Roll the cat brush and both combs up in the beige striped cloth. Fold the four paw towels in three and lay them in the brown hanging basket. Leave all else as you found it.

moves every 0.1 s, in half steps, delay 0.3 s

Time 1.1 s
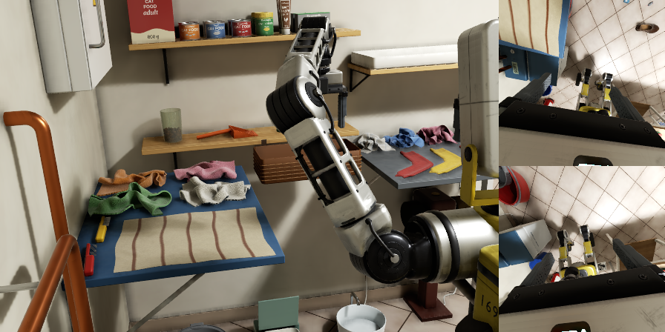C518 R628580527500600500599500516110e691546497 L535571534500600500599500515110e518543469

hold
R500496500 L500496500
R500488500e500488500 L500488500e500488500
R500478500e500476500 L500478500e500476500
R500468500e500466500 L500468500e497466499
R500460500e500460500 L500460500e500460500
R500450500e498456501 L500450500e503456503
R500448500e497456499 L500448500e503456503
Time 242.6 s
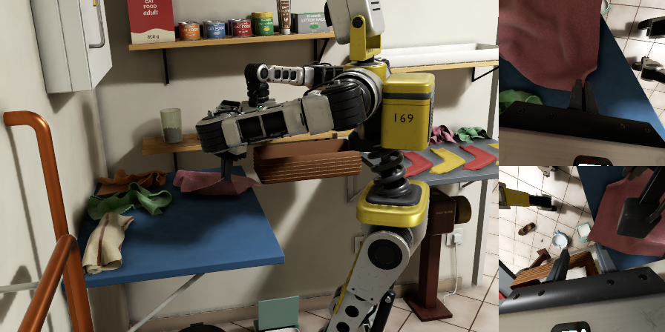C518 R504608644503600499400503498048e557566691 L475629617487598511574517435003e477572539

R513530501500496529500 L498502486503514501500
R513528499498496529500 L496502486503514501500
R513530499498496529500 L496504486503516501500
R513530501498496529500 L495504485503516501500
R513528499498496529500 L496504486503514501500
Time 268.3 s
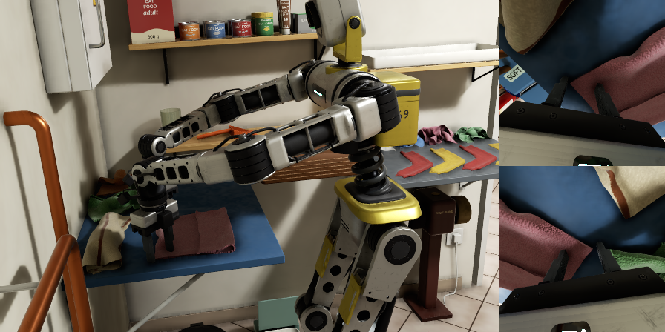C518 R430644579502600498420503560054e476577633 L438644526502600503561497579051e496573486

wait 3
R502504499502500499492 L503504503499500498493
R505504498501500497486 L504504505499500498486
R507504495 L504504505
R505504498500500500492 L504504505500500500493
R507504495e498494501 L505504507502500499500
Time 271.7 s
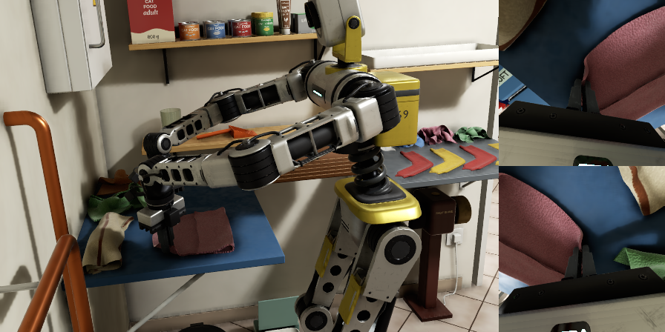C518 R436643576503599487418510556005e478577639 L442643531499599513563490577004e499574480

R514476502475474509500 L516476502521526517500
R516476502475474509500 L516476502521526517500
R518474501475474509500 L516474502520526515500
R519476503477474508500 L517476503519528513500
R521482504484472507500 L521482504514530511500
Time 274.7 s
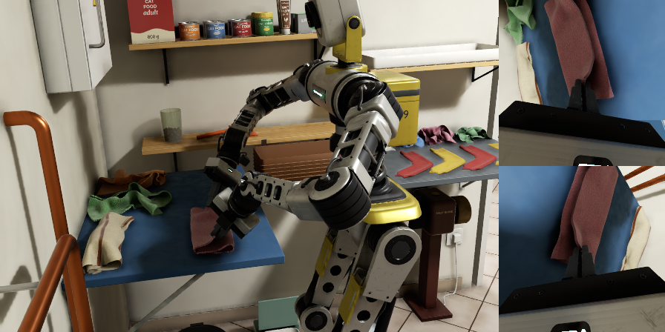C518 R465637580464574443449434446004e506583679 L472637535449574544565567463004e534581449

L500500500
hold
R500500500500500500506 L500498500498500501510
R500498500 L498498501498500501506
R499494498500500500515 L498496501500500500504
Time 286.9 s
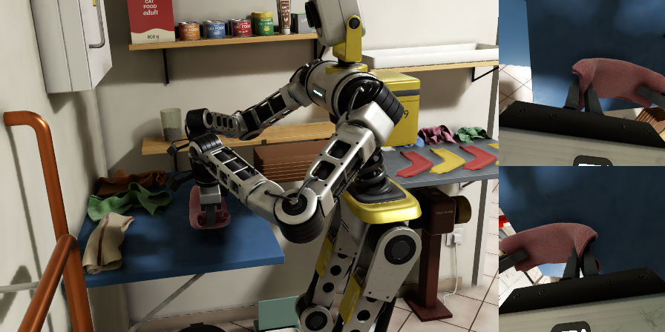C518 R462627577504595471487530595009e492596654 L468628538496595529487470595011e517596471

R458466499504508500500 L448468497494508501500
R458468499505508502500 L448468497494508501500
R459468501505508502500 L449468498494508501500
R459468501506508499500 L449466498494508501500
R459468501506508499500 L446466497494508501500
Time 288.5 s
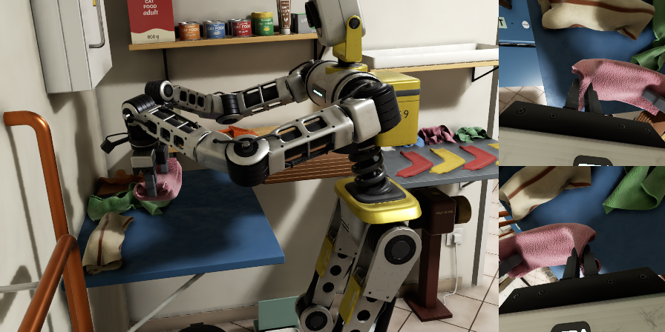C518 R436608576500598481501519598009e478579640 L436607536500598519501481598011e495575490

B495500474
L501500502 B493500459
R500498504 L500500504 B491500447
L499500503500502500500 B489501438
R501500502500502500500 B488501431
R503500501 L503498501500502500500 B488501428
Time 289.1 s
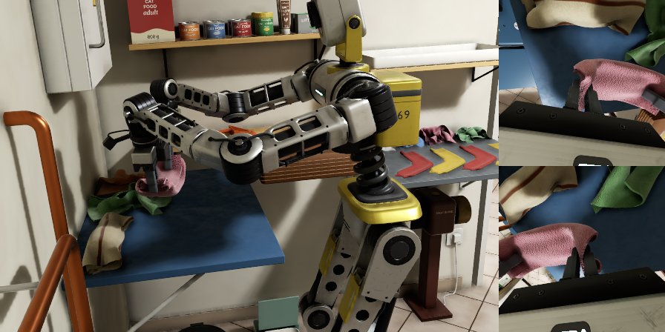C518 R439608586499598481508519598009e485579646 L435608546501598519508481598011e491575496

R501500502 B488501428
B488501432
L499500498 B490500439
B492500449
B494500461
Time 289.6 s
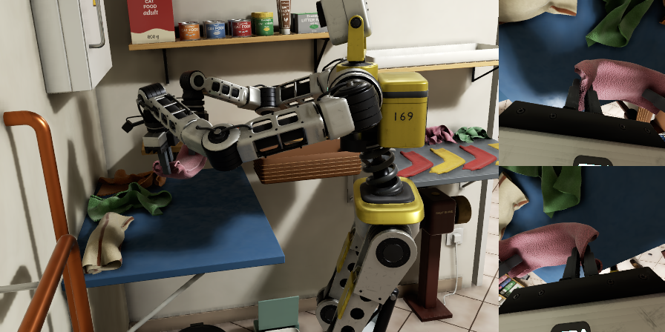C518 R453608619494598482533519592009e514579665 L440608581507598518533481592011e481574518

R499500498 B495501475
R498500496 L498500496 B498500489
L498500495500500500500 B500500493
B501500487
B500500475
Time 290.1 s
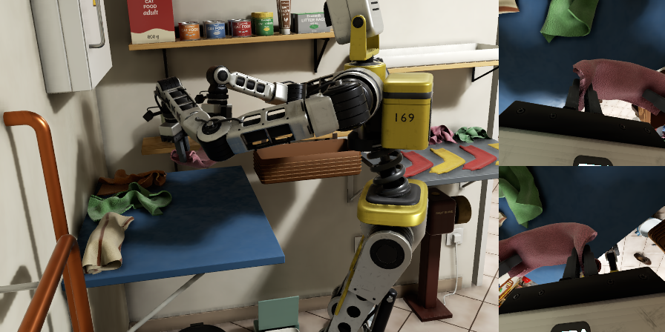C518 R468608638491598483549519585009e536579673 L448608604509598516549481585010e478574535

L503498503 B500500463
B500500453
R501500502 L501500502 B500500445
R501500502 B500500438
L501500502 B500500432
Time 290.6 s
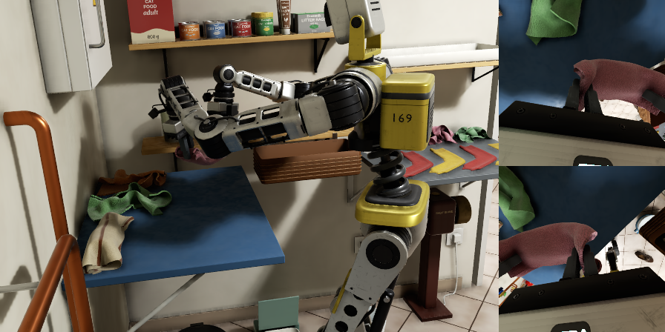C518 R473608645490598484555519582009e543579676 L451608612511598516554481582010e476574542

R503500501 B500500427
B500500423
B500500420
B500500420
B500500421
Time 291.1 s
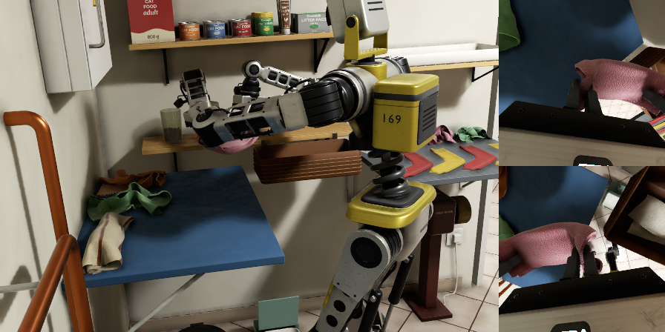C518 R494608669486598487572519566009e569579682 L465608642514598512572481566010e472574568

B500500424
B500500428
B500500433
B500500439
B500500447
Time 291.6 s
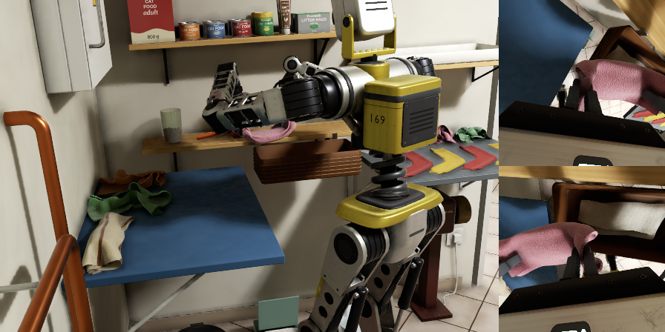C518 R528608690483598492589519542009e603579680 L492608673517598508589481542010e477574599

B500500456
R498500501 B500500466
L497500499 B500500476
B500500487
R497500499 L497500497
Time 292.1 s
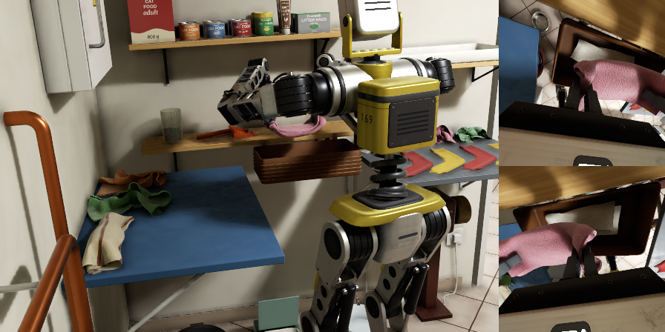C518 R555608698481598495596519522009e627579672 L516608689518598504596481522010e486574621

hold
hold
hold
hold
R507522501499502498500 L508522503
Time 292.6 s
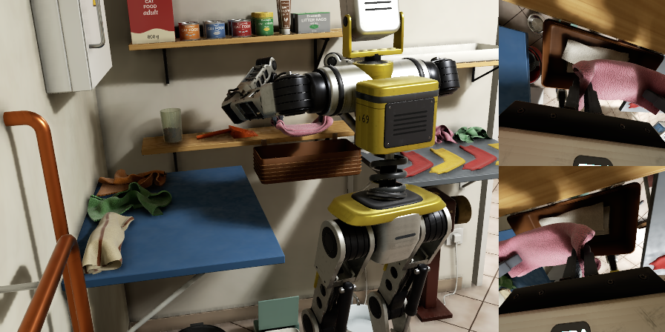C518 R561608699481598496597519517009e631579670 L521608692519598503597481518010e488575625

R515544500501504497500 L513542505501504502500
R521554502501506497500 L518554505499506503500
R518552501 L516552506499506503500
R511554500 L510554502
R504558500501502497500 L503558501501502502500
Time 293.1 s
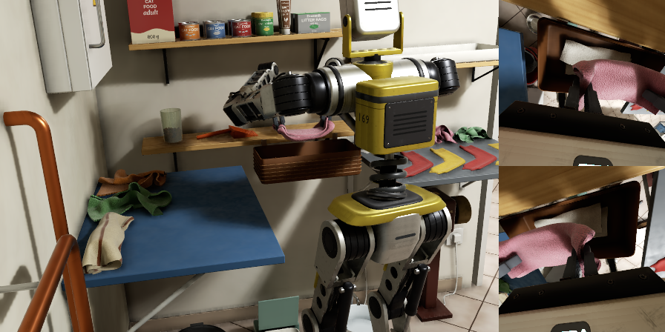C518 R563614699482598497597518516009e633581669 L523614693518598503597482516010e489576625

R500560500 L498560501
R498560501 L498560501501500502500
R500560500499500498500 L500560500
R502556499 L500556500499502503500
R500542500501502497500 L499542498499502503500
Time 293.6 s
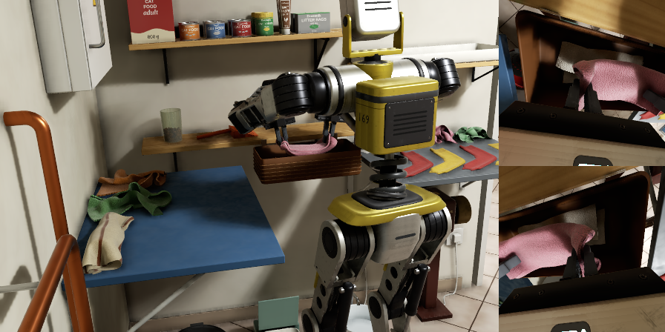C518 R564631699483599498597517515009e635589666 L525631693516599502597483515010e493584624

R500528500 L500526500
R500518500 L499520498501500502500
R500518500501500497500 L499518498
R500518500 L498518501
R500518500 L498518501499502503500
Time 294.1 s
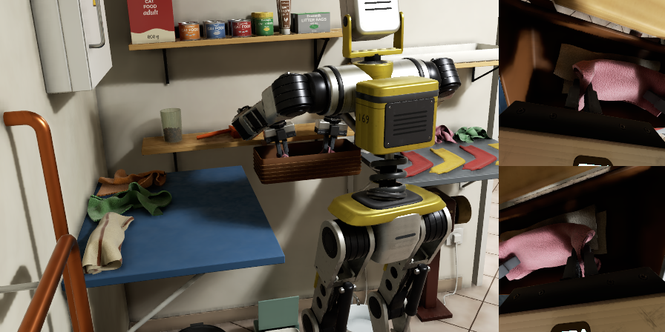C518 R565641699485599498598515515009e635593664 L525641693515599502598484515010e495587623

R502510499499502498500 L500512500
L500502500501500502500
L500498500
R501500502
hold
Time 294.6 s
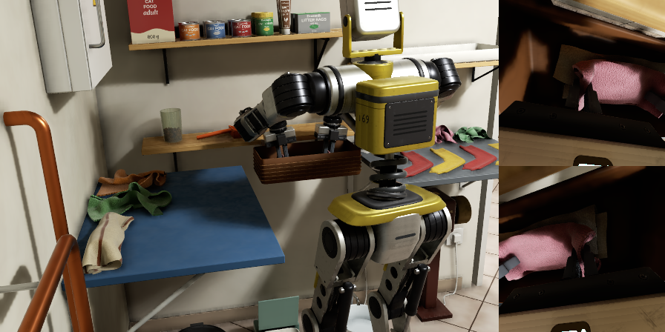C518 R565645699486599498598514515009e634594663 L525645693514599502598486515010e496589623

R500500500500500500510 L500500500500500500510
R503498501501500497503 L497500499499500503500
R507498501500500496509 L495498498500500504504
R507498501500500496500 L493496499500502504500
R507498501500500496512 L491496500500500504512
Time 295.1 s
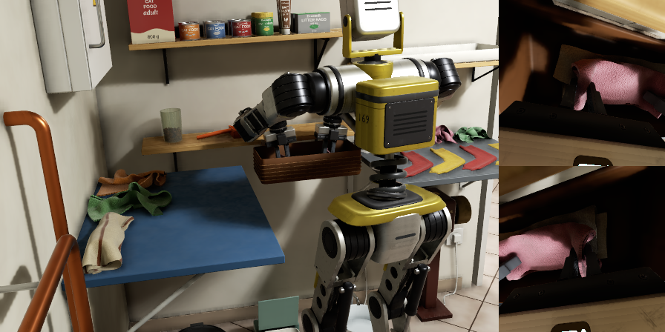C518 R565645699486599498598514515019e634594663 L525645693514599502598486515020e496589623

R507496501500500496500 L491498500500500504500
R509496500500500496512 L491498500500500504512
R509498500502500495500 L491496500498500505500
R509498500502500495511 L493496499498500505511
R507494501 L495496498
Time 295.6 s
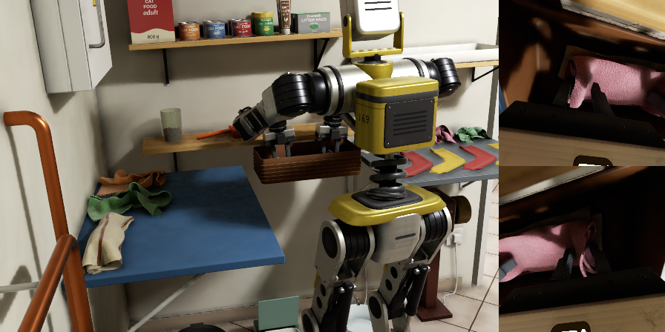C518 R567644700490600498598510515048e634593664 L523644693510600502598490515048e495588623

R505492502499500498511 L495492498501500502511
R504490500499500498500 L493490499501500502500
R504490500501500497500 L494490501499500503500
R504492500 L496492500
hold
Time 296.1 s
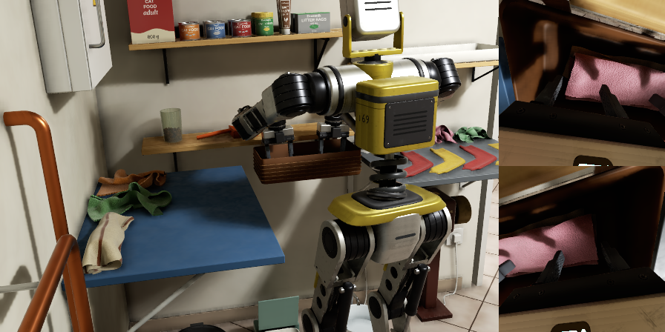C518 R569642700494600499599506515070e634592664 L521642693506600501599494515070e494587623

hold
hold
R500472500 L501474497
R501446497e504474514 L501446497e484476503
R501434497 L499434498
R502436495 L500436496
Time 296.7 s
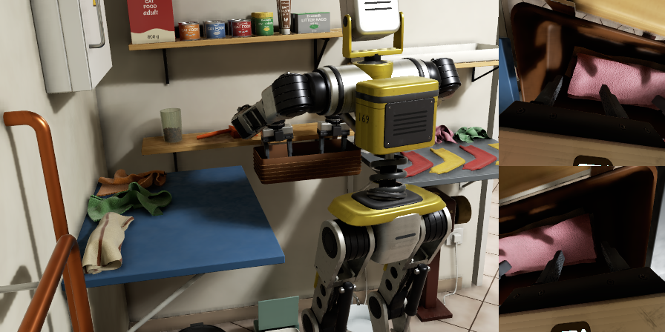C518 R569641700495600499599505515070e635591665 L520641692505600500599495515070e494586624

R500436496 L500436496
R502438495499498498493 L495436493500502500492
R510446483499486498500e513470510 L471446480500508500500
R517456469500472500492e530466509 L443456466500514500493
R521462464500466500500e538462507 L429462459500518500500
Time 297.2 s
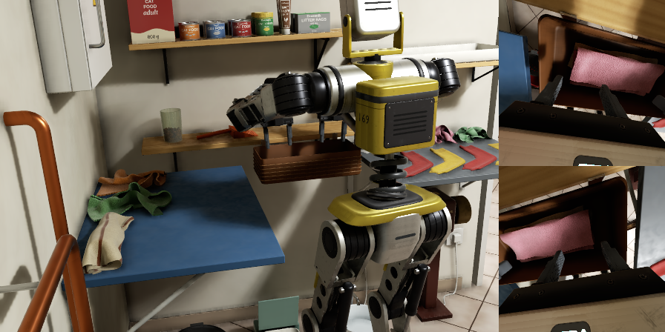C518 R570625699495600500599505515070e636585667 L520625692505600501599495515070e491580625

R521462464498466501492e533462505 L431462458500518500493e436472463
R521462464498466501500e530462504 L431462458498518501500e437462460
R520464465500466500500e529462502 L429464459498518501500e440460459
R518478472499466498500e525466502 L430478461498516501500e450472456
R515492480501464497500e520472500 L427490464500512500500
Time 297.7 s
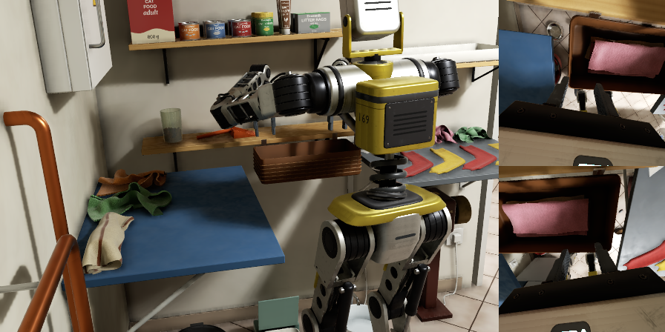C518 R574612692495600498593505537048e642576670 L507612683505600501600495502048e478575618

R514500483502464499500e519480498 L428496466501510502500
R514502483502464499500e518492496 L426498467499510503500
R514500483501462497500 L428496466499510503500
R514500483501462497500 L426496465499510503500
R514500483502464499500 L426496465501510502500
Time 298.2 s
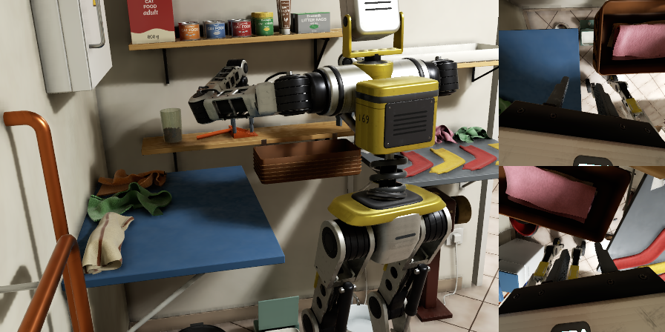C518 R579607684497600498573504568048e650568669 L485607672504600500599496488048e463569603

R514500483502464499500 L428496466501508502500
R515500485501464497500 L428496466501510502500
R515500485501464497500 L426496467500510504500
R514500483502462499500 L426496467500510504500
R514500483502466499500 L433496468501508502500
